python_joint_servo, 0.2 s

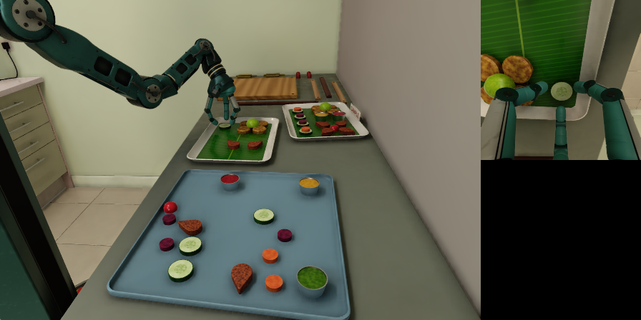R joints -32 43 72 -43 -107 -107, 552 213 37, 0 0 -100, -55 83 0, 49, tips 0 -33 152, 28 16 153, -28 16 153. Torso joints 585. Base. Camera 287 -838 427, 25 85 -46, 95 -32 -6
arm.servo_j([-0.563, 0.744, 1.250, -0.743, -1.872, -1.870])
arm.gripper.move(0.049)
arm.move_thumb(0.000, -0.033, 0.152)
arm.move_index(0.028, 0.016, 0.153)
arm.move_middle(-0.028, 0.016, 0.153)
torso.move(0.585)
base.move(0.000, 0.000, 0.000)

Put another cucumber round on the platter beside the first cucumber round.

arm.servo_j([-0.507, 0.705, 1.424, -0.760, -1.937, -2.004])
arm.gripper.move(0.054)
arm.move_thumb(0.000, -0.035, 0.152)
arm.move_index(0.030, 0.017, 0.153)
arm.move_middle(-0.030, 0.017, 0.153)
